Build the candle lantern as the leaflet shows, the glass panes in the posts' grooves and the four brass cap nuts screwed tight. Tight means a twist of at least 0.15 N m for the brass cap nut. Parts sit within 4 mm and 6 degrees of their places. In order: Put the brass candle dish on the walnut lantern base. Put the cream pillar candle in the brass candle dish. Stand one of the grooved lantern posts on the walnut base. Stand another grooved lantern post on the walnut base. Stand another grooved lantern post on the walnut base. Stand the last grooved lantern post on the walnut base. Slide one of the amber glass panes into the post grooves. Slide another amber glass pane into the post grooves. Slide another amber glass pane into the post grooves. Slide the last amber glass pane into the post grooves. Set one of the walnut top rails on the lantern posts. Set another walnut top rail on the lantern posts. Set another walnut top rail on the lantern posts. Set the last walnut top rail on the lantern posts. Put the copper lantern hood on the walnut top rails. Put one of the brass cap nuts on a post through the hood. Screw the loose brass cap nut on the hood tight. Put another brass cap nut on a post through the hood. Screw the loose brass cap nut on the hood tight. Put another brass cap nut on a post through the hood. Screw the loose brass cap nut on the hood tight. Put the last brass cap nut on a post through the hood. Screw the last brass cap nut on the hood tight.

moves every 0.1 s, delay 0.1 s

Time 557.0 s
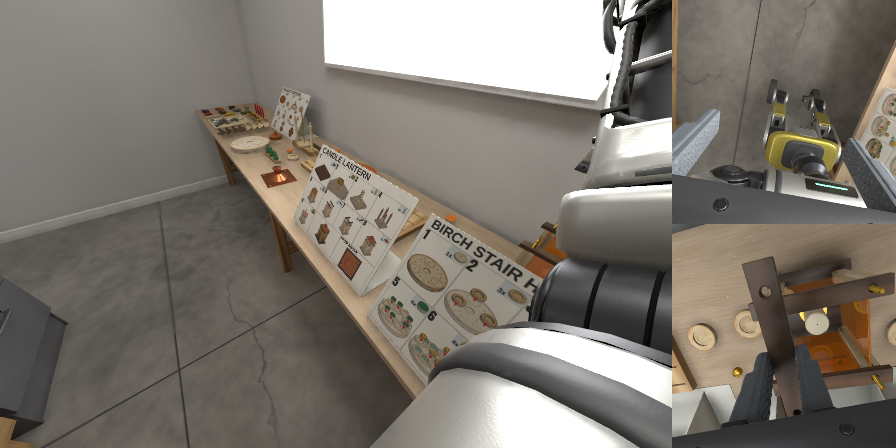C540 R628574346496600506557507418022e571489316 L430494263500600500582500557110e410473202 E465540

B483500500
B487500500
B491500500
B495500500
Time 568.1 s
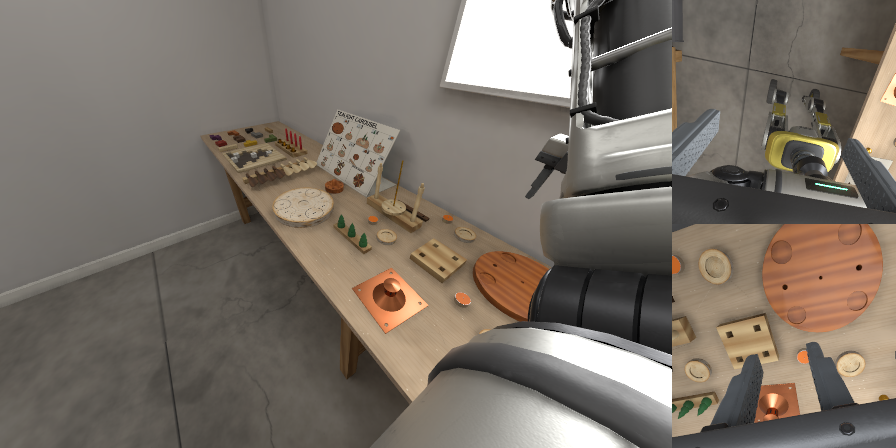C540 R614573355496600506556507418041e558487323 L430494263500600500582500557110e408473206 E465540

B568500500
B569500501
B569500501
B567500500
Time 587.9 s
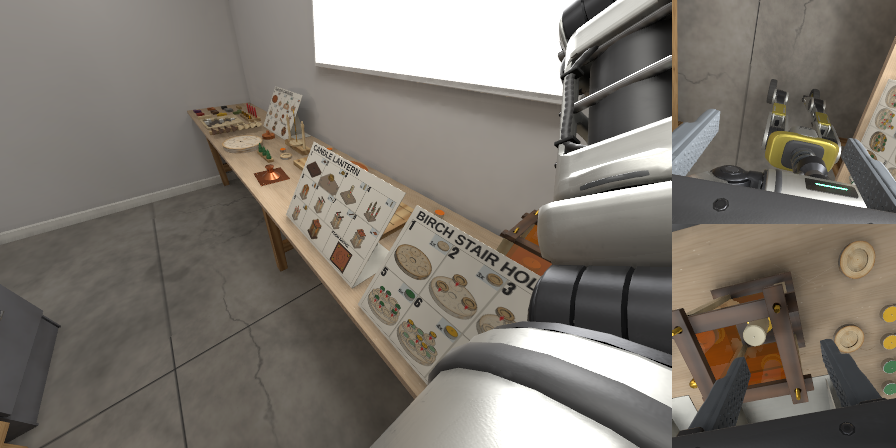C540 R636574336500600500559500419064e569497324 L430494263500600500582500557110e409473204 E465540

R499500501 B520500500
B527500501
B534500501
B540500500
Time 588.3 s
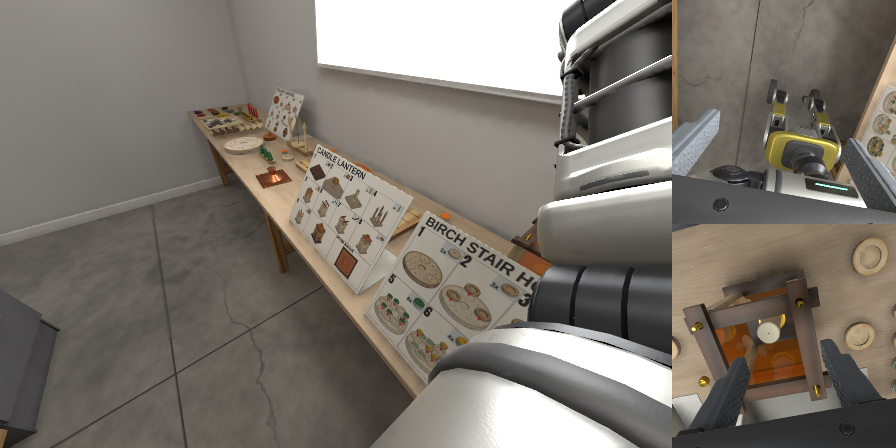C540 R636574336500600500559500419064e568497325 L430494263500600500582500557110e408473205 E465540

B546500500
B551500501
B555500501
B559500501
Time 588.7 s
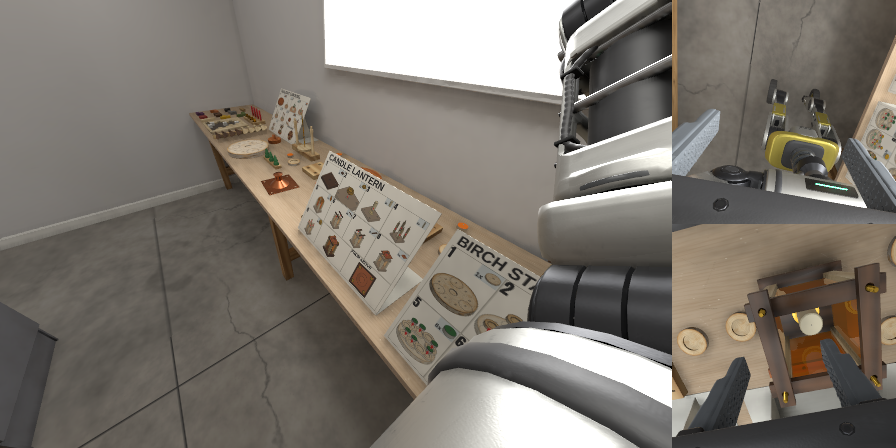C540 R636574336500600500559500419064e567497326 L430494263500600500582500557110e408473206 E465540

B563500501
B567500501
B569500501
B571500501
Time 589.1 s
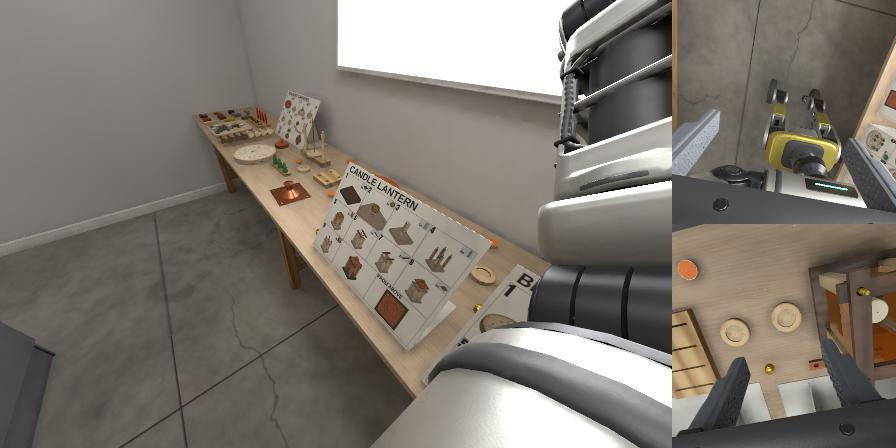C540 R636574336500600500559500419064e567497327 L430494263500600500582500557110e407473206 E465540

B572500501
B573500501
B573500501
B572500501
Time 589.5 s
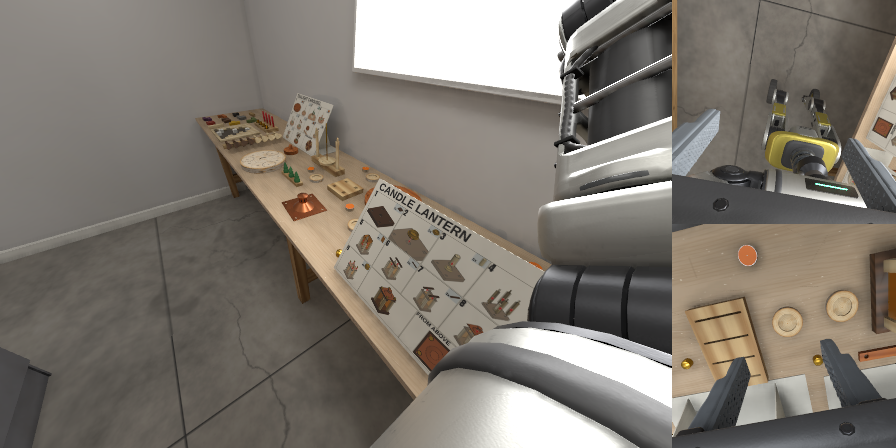C540 R636574336500600500559500419064e567497327 L430494263500600500582500557110e407473206 E465540

B570500501
B568500501
B566500501
B562500501
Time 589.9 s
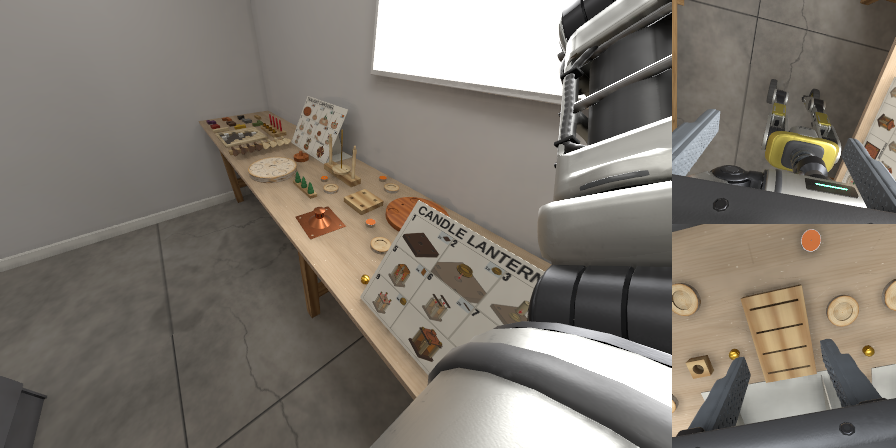C540 R636574336500600500559500419064e567497326 L430494263500600500582500557110e408473206 E465540

B558500501
B554500500
B549500500
B543500501
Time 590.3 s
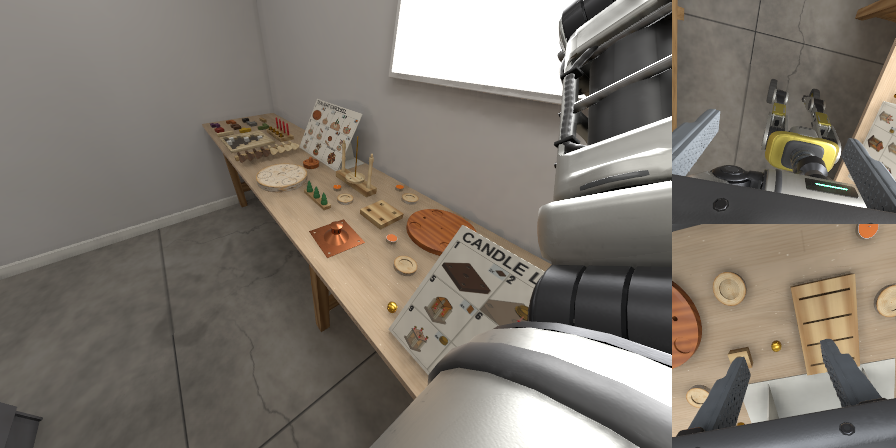C540 R637574336500600500559500419064e568497325 L430494263500600500582500557110e408473205 E465540

B537500501
B531500500
B525500500
B519500500
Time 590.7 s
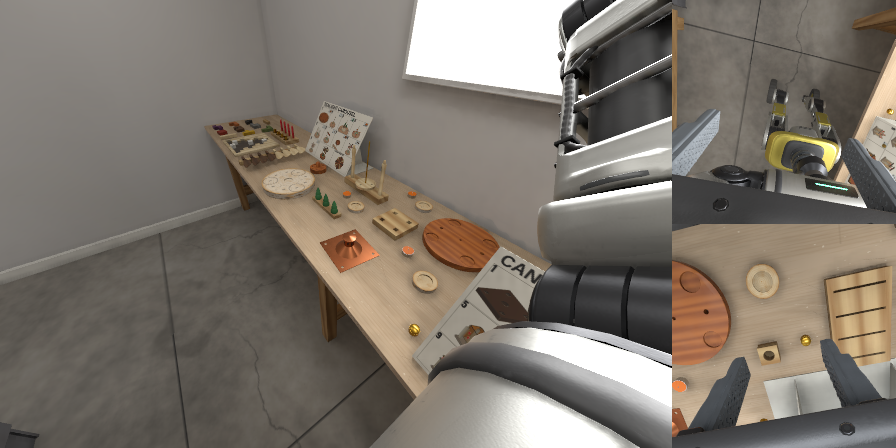C540 R637574336500600500559500419064e568497324 L430494263500600500582500557110e409473204 E465540

B512500500
hold
hold
hold
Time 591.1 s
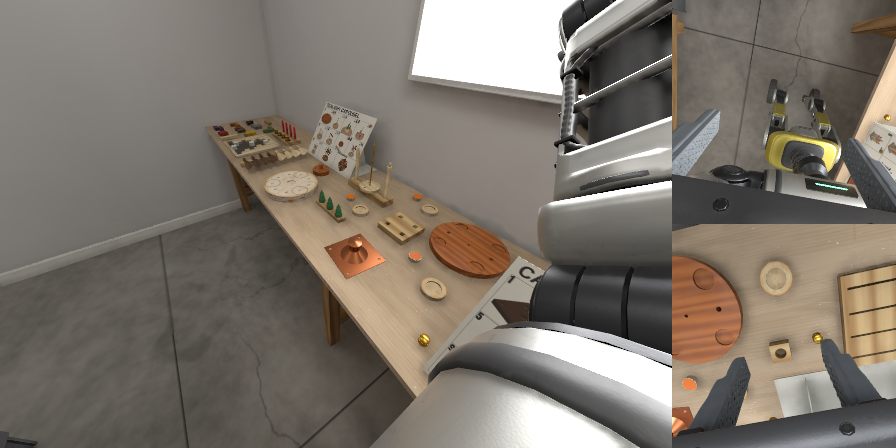C540 R637574336500600500559500419064e569497323 L430494263500600500582500557110e410473203 E465540

hold
hold
hold
hold
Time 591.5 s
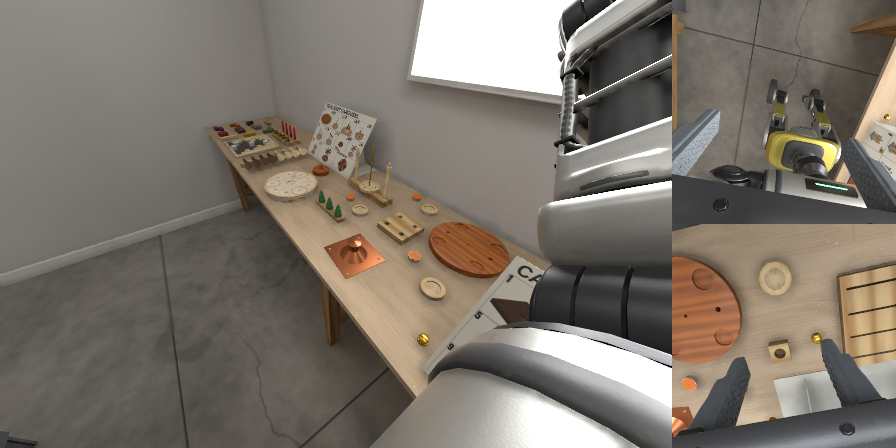C540 R636574336500600500559500419064e569497323 L430494263500600500582500557110e410473203 E465540

R487500504
R472500510500501500500
R459499514
R452499516500501500500
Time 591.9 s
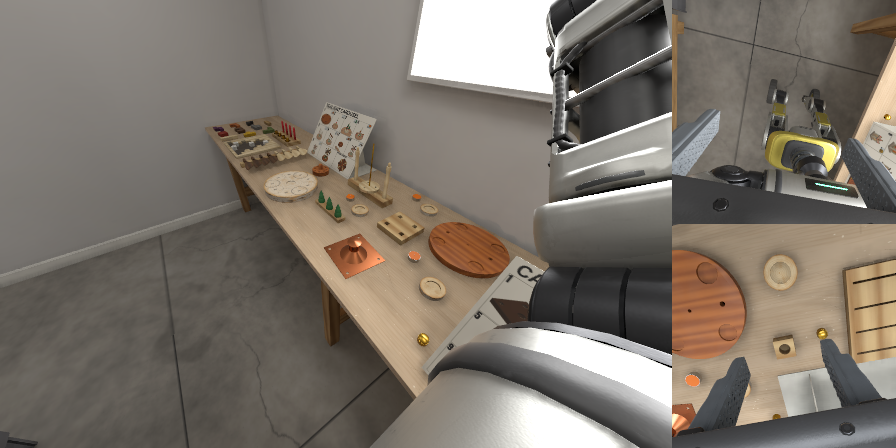C540 R629574338500600500558500419064e560494325 L430494263500600500582500557110e410473203 E465540

R450500517500501500500
R449500517
R449500517500502501500
R449500518
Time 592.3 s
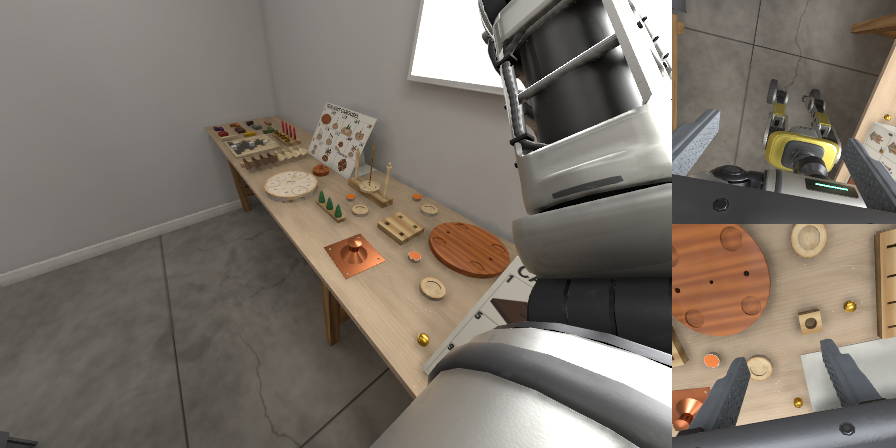C540 R607574346500600500557500418064e540492325 L430494263500600500582500557110e410473203 E465540

R449500518
R449500517499501500500
R448500517500502500500
R448500517
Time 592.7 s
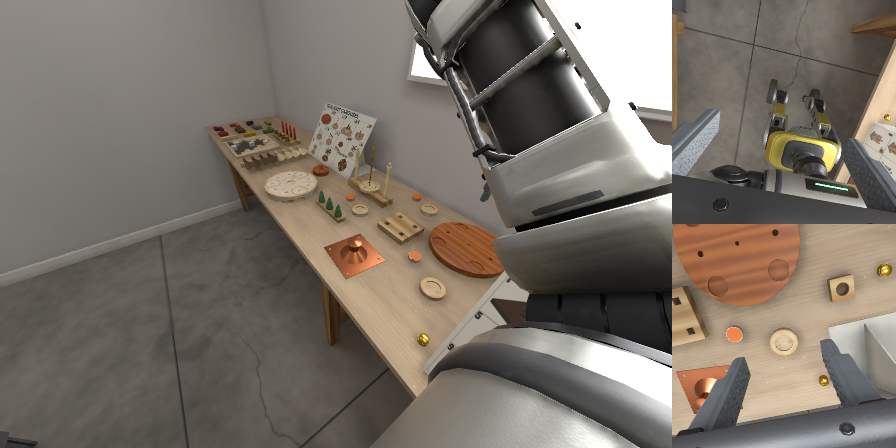C540 R585574353501600500555500417064e522494322 L430494263500600500582500557110e410473203 E465540

R449500517500501501500
R450500518e470505487
R449500518500501501500e472506487
R449500517500502500500e473508487
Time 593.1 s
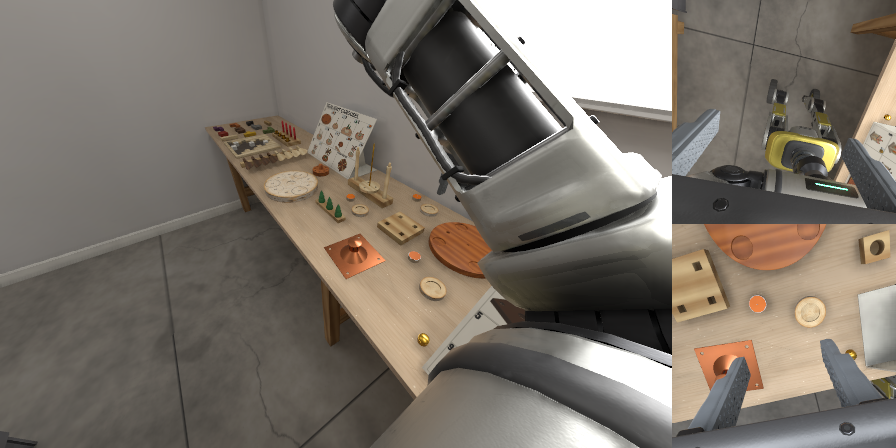C540 R562574361500600500554500416064e508496317 L430494263500600500582500557110e410473203 E465540

R449500518
R449502518500501500500
R450506517500501501500
R451512516500501501500
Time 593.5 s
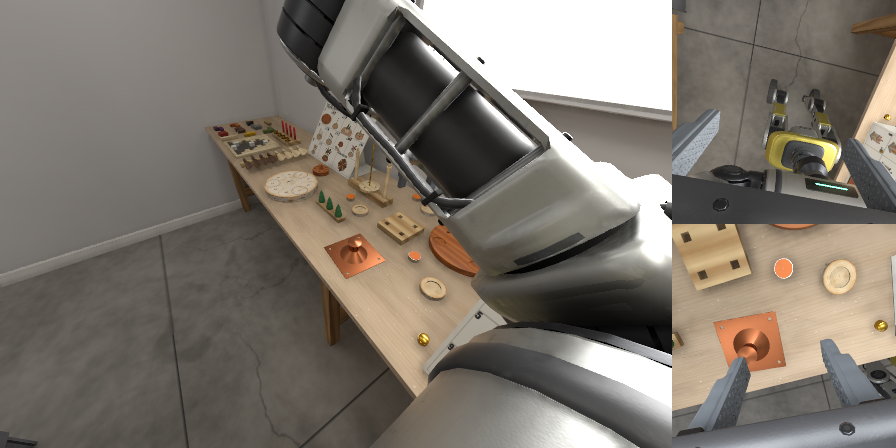C540 R540575368501600500552500414064e497501312 L430494263500600500582500557110e410473203 E465540

R454521516500501501500
R458529515500502500500
R466538512
R474544509
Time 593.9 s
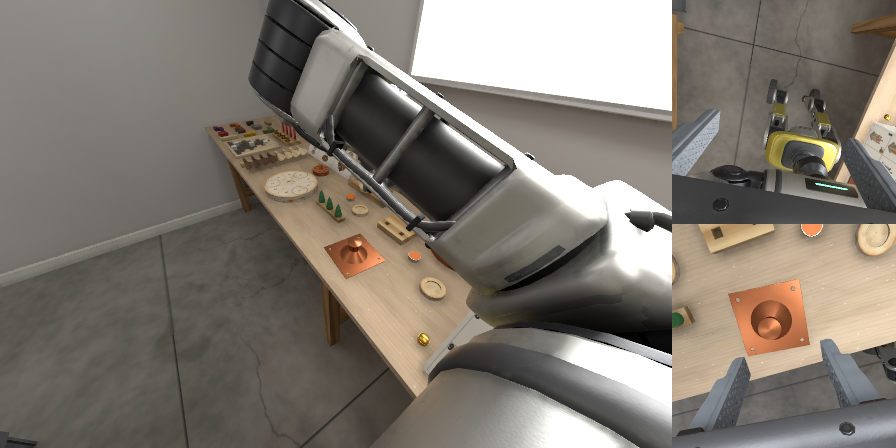C540 R521585375500600500550499413064e492511312 L430494263500600500582500557110e410473203 E465540

R484548506501501501500e498525508
R491549503e501523509
R496541501500501500500
R499529501500501500500
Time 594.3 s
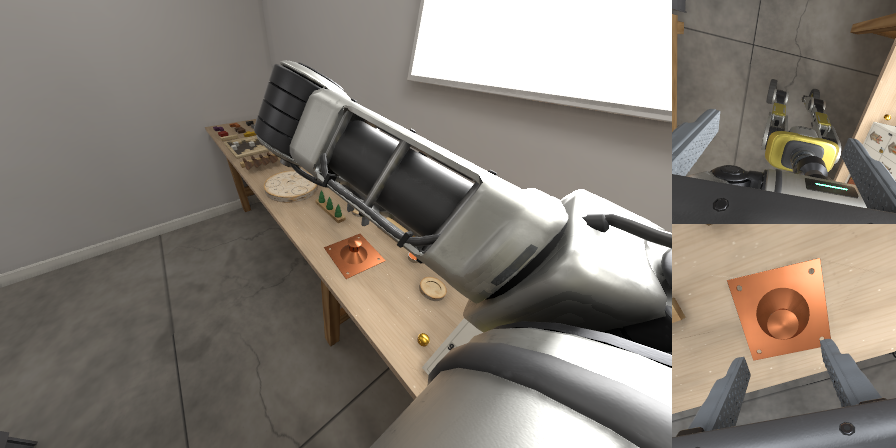C540 R514606377500600500549500413064e492522316 L430494263500600500582500557110e410473203 E465540

R500515501
R501505500
hold
hold
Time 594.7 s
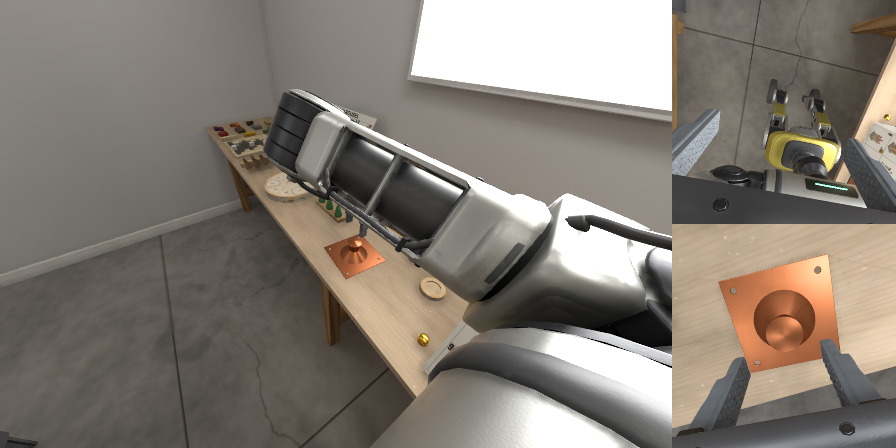C540 R514611377500600500548500412064e492524317 L430494263500600500582500557110e410473203 E465540

hold
hold
hold
R500500499
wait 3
R500513500
R500528500
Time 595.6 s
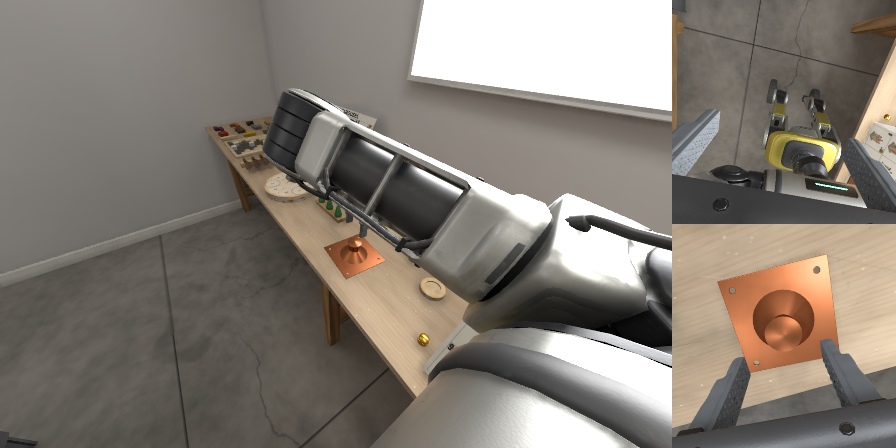C540 R514612377500600500548500412064e492525317 L430494263500600500582500557110e410473203 E465540

R500536500
R500535500
R500527500
R500517500501499500500
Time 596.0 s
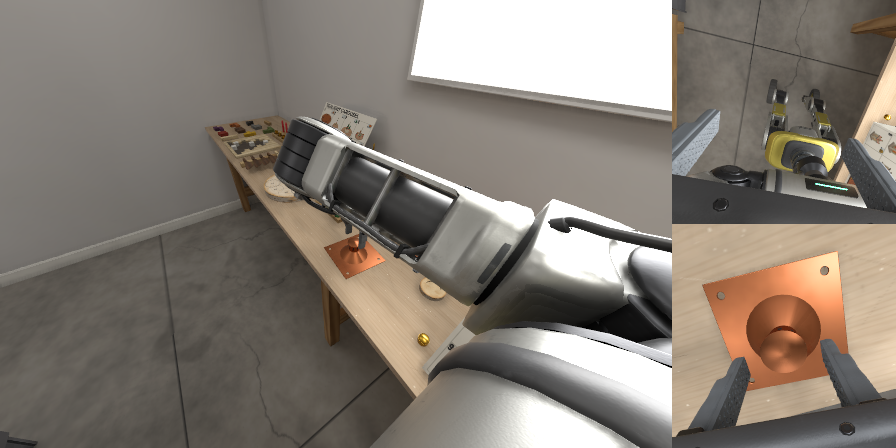C540 R514626377500600499548500412064e494535319 L430494263500600500582500557110e410473203 E465540

R500507500
R500502500500500500500
hold
hold
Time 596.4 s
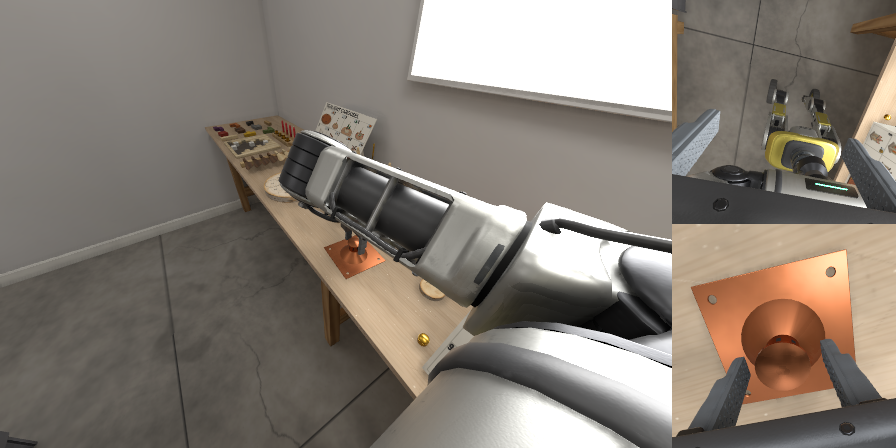C540 R514629377500600500549500413064e494536319 L430494263500600500582500557110e410473203 E465540

R500500500500500500460
R500500500500500500460
R500500500500500500460
R500500500500500500460
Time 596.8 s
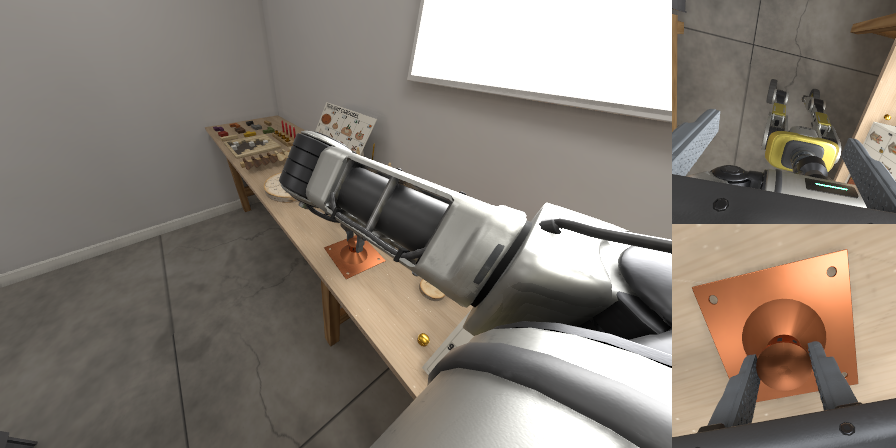C540 R514629377500600500549500413044e494536319 L430494263500600500582500557110e410473203 E465540

R500499500500500500490
R500494500500500500490
R499487500500500500490
R499478500
R500470500
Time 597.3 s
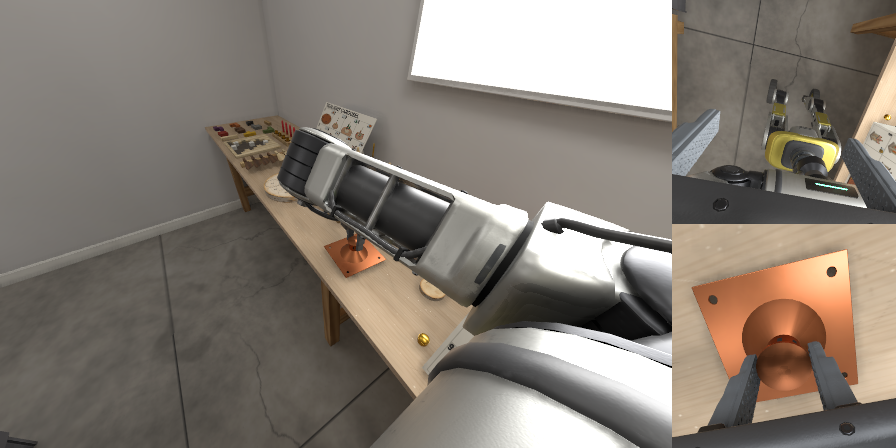C540 R514626377500600500548500413044e493533318 L430494263500600500582500557110e410473203 E465540

R500459501500499500500
R500451500
R500448499500499500500e497469491
R502447499e500469492
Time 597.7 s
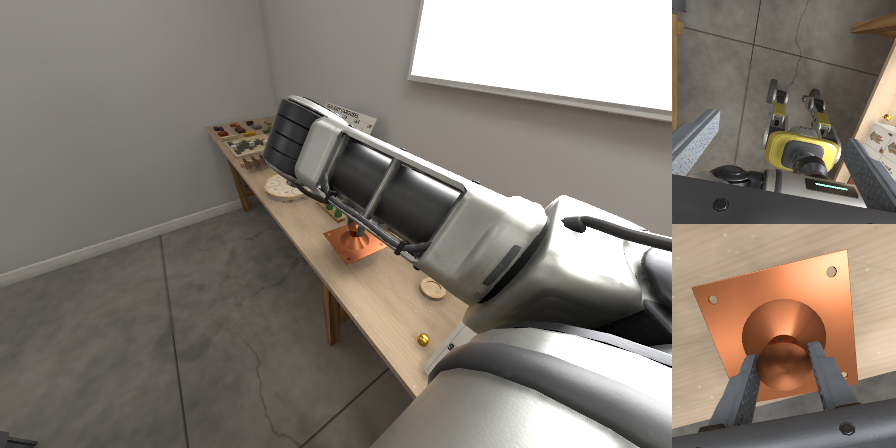C540 R514607377500600500549500413044e491521315 L430494263500600500582500557110e410473203 E465540

R504447499e501472492
R508448499499499500500e503473492
R515451497e506474494
R522454496500499500500e509475496
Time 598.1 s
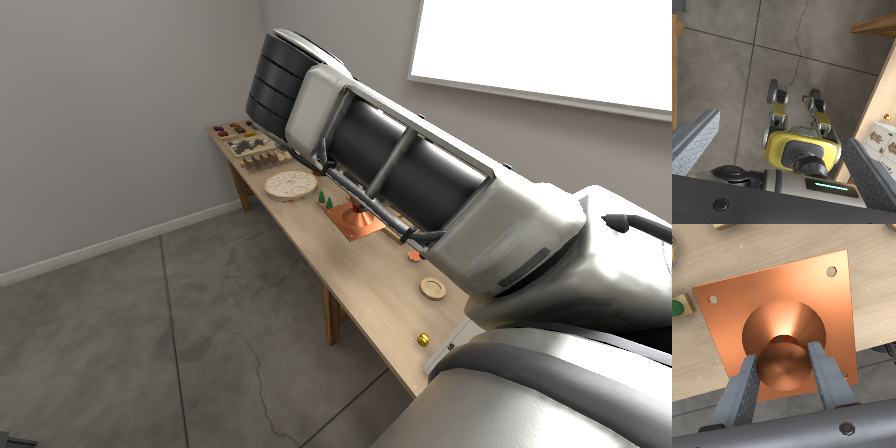C540 R517585376500600500551500414044e492509311 L430494263500600500582500557110e410473203 E465540

R531460494e511477498
R538466493500499500500e514479501
R544475492e517482504
R548484491e520485507
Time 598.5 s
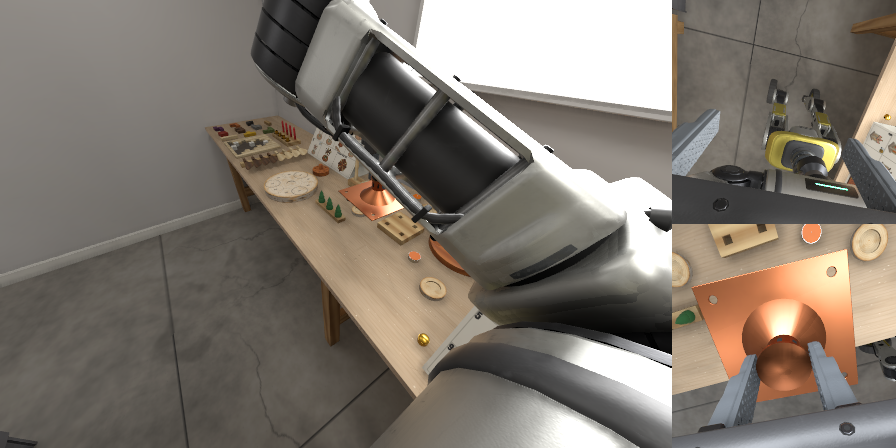C540 R531569374500600500552500414044e498500312 L430494263500600500582500557110e410473203 E465540

R550491490500499499500e521488510
R551495490e523490511
R552498490500499500500
R552499490500499500500
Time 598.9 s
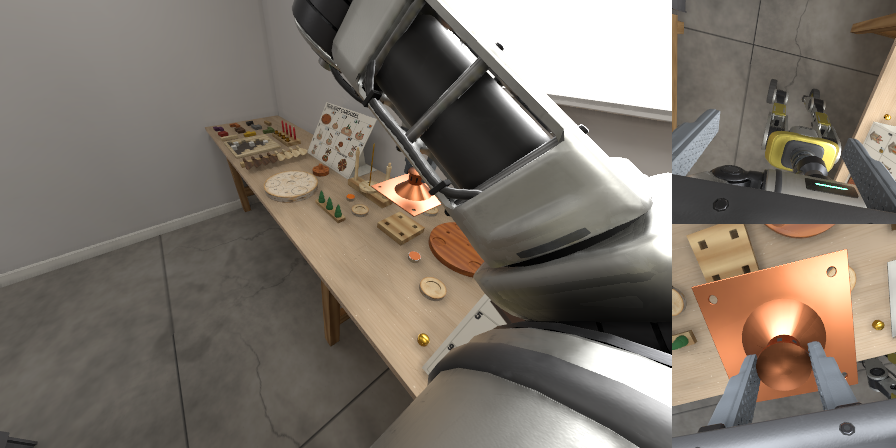C540 R553565369500600500553500415044e509495316 L430494263500600500582500557110e410473203 E465540

R552500490
R551500490500499500500
R551499490
R552499490500499499500
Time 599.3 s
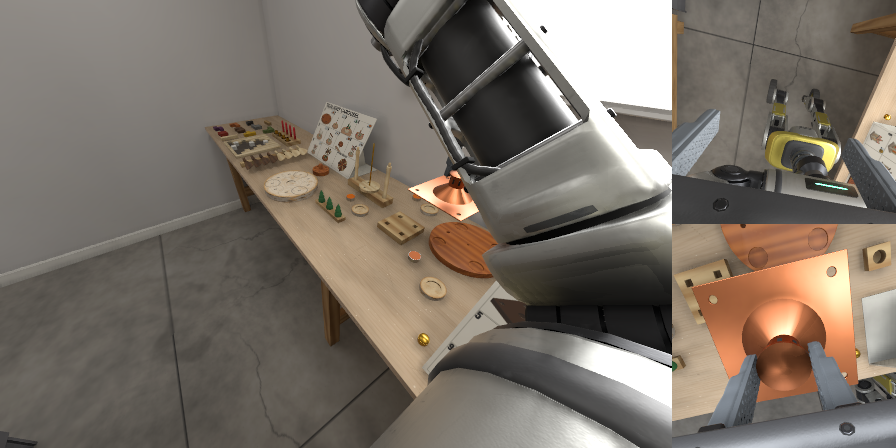C540 R575565365499600500554500416044e523493322 L430494263500600500582500557110e410473203 E465540

R552500490
R551500490
R551499490500499500500
R551499490
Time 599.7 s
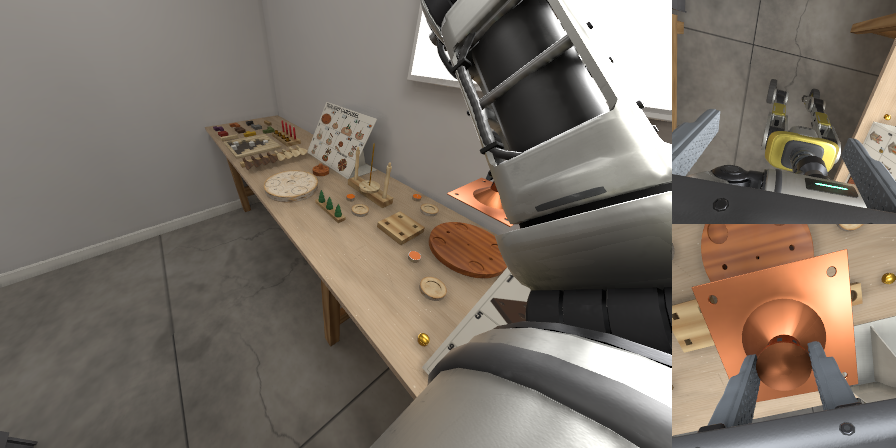C540 R598565361500600500555500416044e540493326 L430494263500600500582500557110e410473203 E465540

R552500490e544502501
R551500490500499499500
R547499490
R539499492
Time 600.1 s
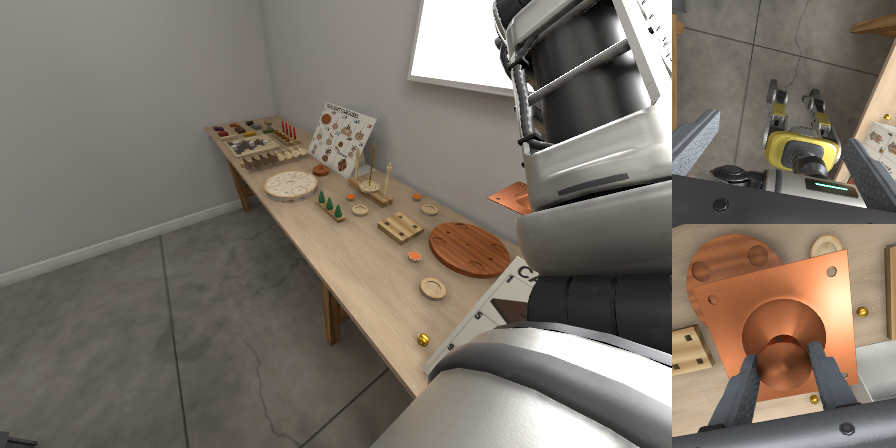C540 R620565356500600499556499417044e558495326 L430494263500600500582500557110e409473203 E465540

R522500495
R507500498
hold
hold
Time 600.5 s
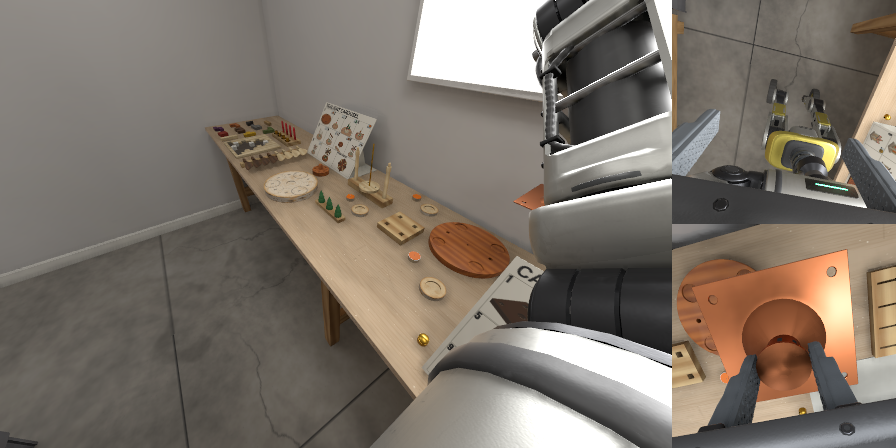C540 R628565355500600500556499417044e563497325 L430494263500600500582500557110e409473203 E465540

hold
B496500500
B490500500
B483500500
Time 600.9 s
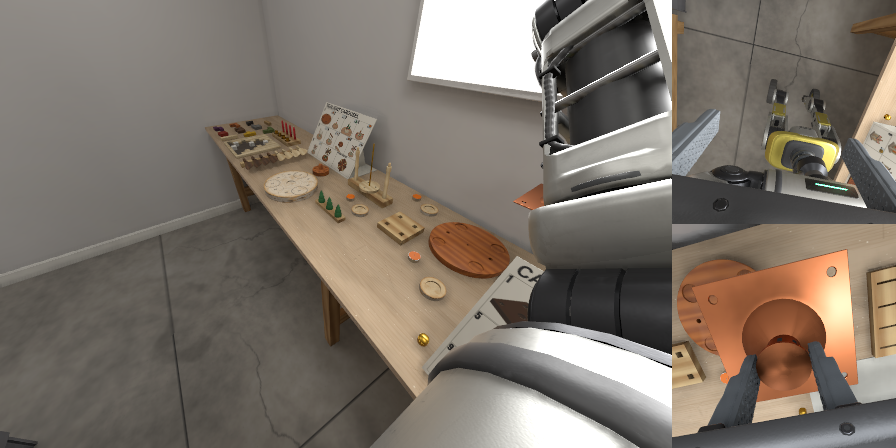C540 R628565354501600499556499417044e564497324 L430494263500600499582500557110e410473202 E465540

R501499499 B476500500
B470500500
B464500500
B457500501
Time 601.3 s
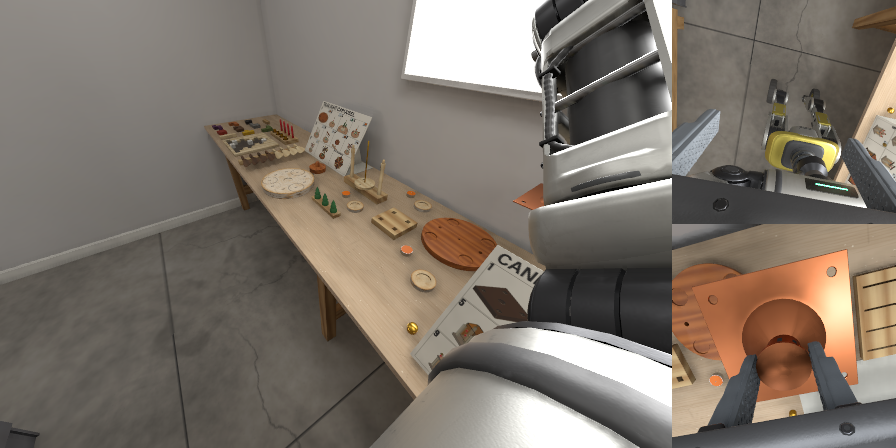C540 R628565355501600499556499417044e565497324 L430494263500600500582500557110e411473201 E465540

B452500501
B447500500
B442500500
B438500500
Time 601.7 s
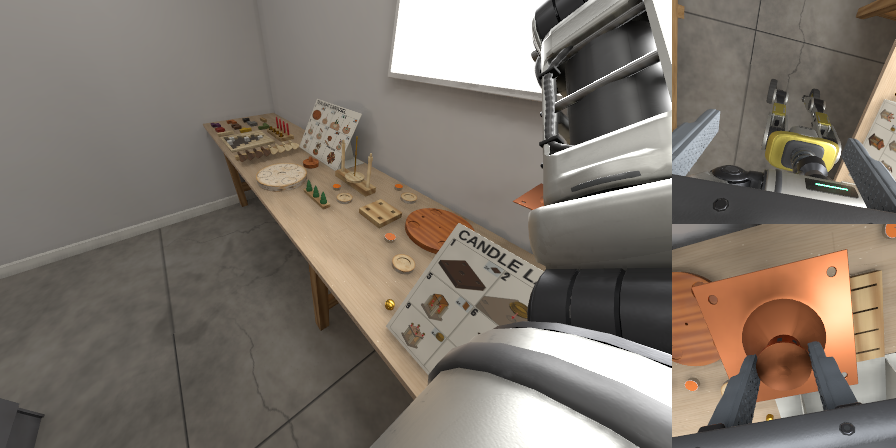C540 R628565355501600499556499417044e565497323 L430494263500600500582500557110e412473200 E465540

B435500501
B433500501
B430500501
B428500500
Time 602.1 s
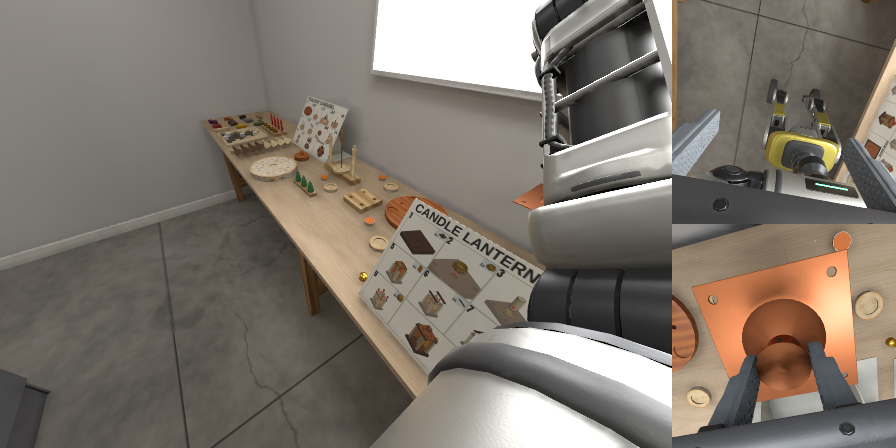C540 R628565355500600499556499417044e565497322 L430494263500600500582500557110e412473200 E465540

B427500500
B428500500
B428500501
B429500501
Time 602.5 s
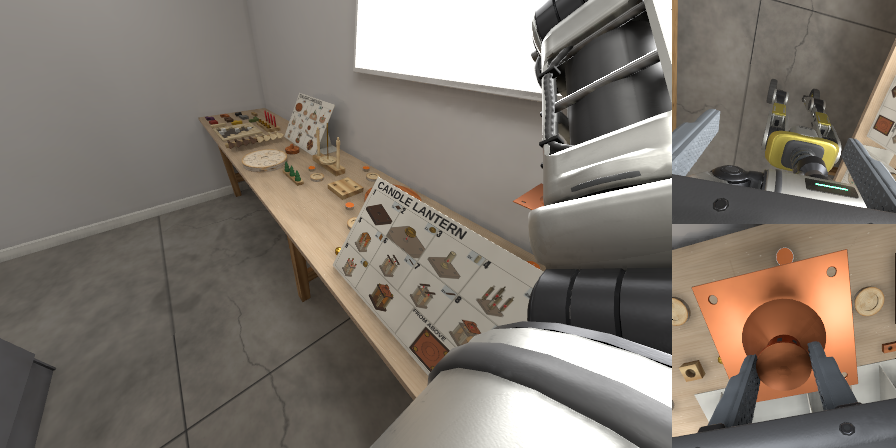C540 R628565355500600500556499417044e565497322 L430494263500600500582500557110e412473200 E465540

B431500500
B433500500
B436500500
B440500501
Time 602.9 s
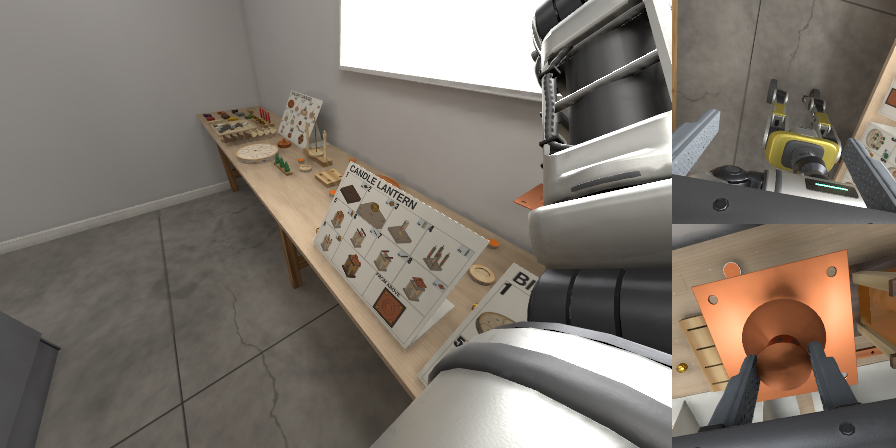C540 R628565355500600500556499417044e565497323 L430494263500600500582500557110e411473200 E465540

B445500501
B449500500
B454500500
B460500500
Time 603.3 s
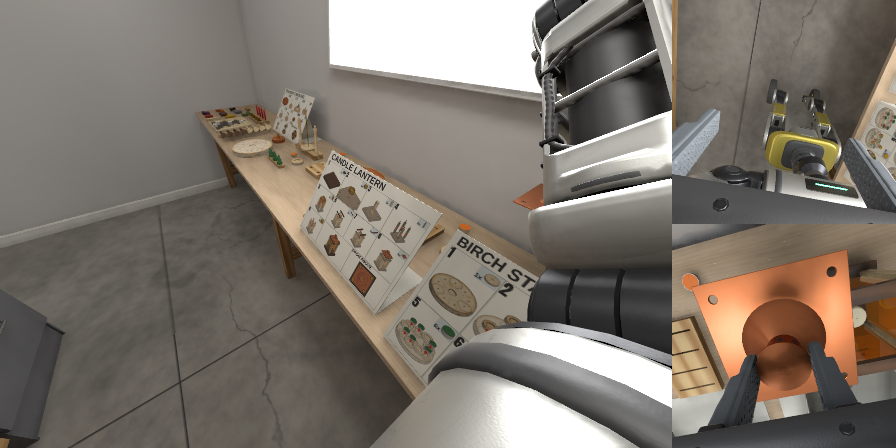C540 R628565355500600500556499417044e564497324 L430494263500600500582500557110e411473201 E465540

B466500500
B473500500
B479500501
B486500500
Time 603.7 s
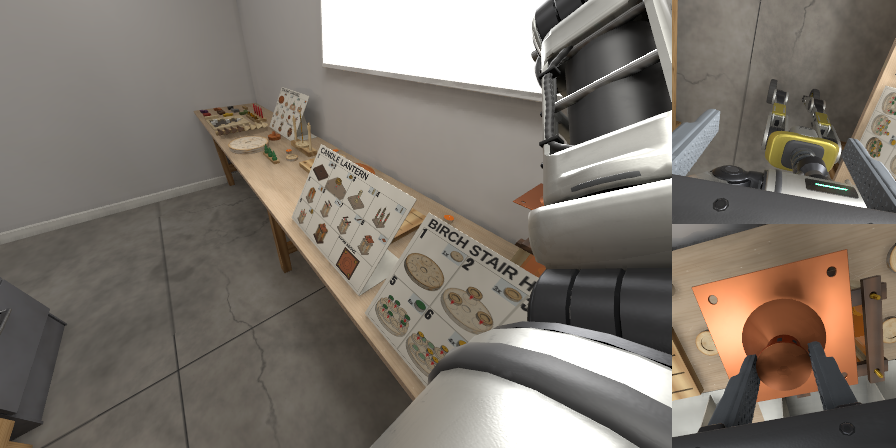C540 R628565355500600500556500417044e564497325 L430494263500600500582500557110e410473202 E465540

B493500500
hold
hold
hold
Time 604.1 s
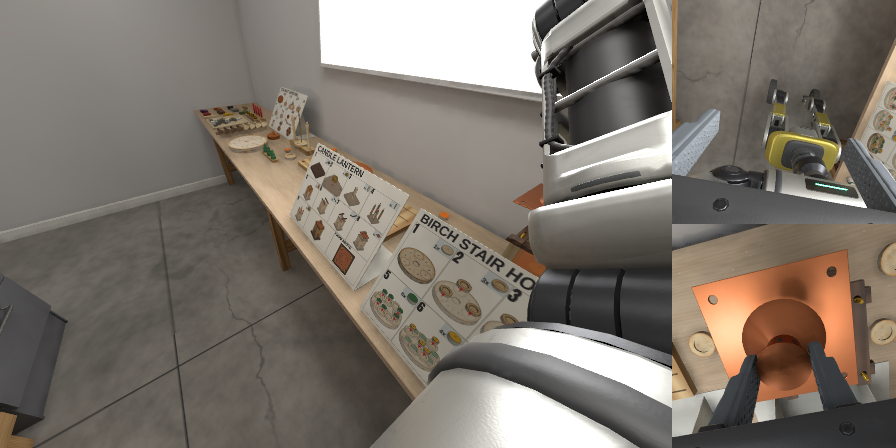C540 R628565355500600500556499417044e563497326 L430494263500600500582500557110e409473203 E465540

hold
R500500498
R498502491
R496505483
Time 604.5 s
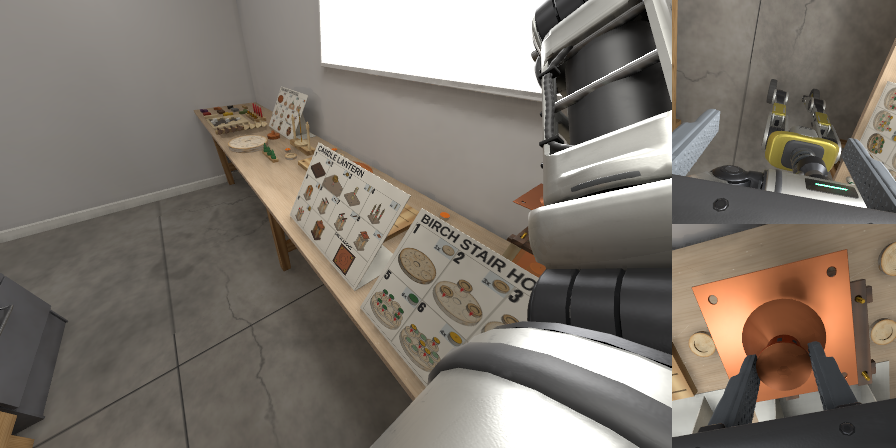C540 R628566354500600500556499417044e562496325 L430494263500600500582500557110e409473203 E465540

R495507478
R495508476
R496509477500499500500
R496508478
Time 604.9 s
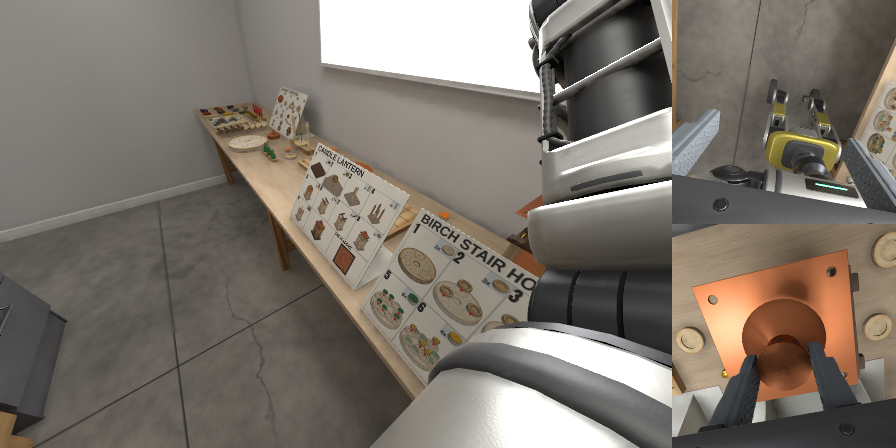C540 R626569345500600500556500417044e559493324 L430494263500600500582500557110e410473203 E465540

R497507484
R498507491
hold
hold
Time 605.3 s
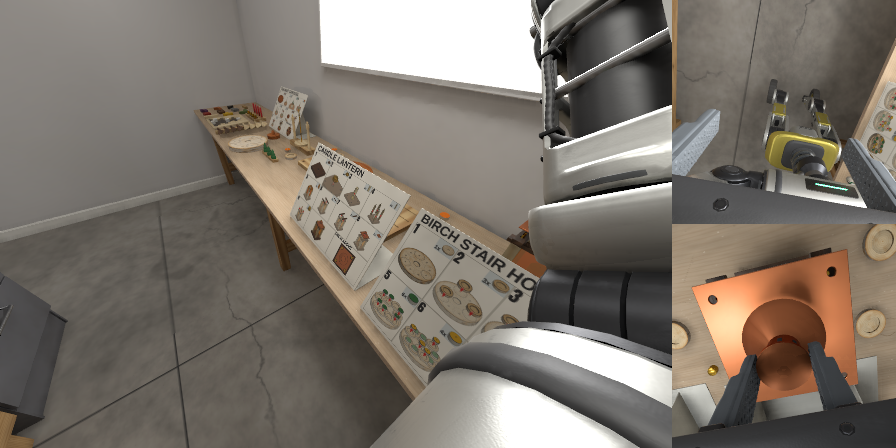C540 R625572339501600500557500418044e559492324 L430494263500600500582500557110e410473203 E465540

hold
hold
R500500500
R499500500
R499501500
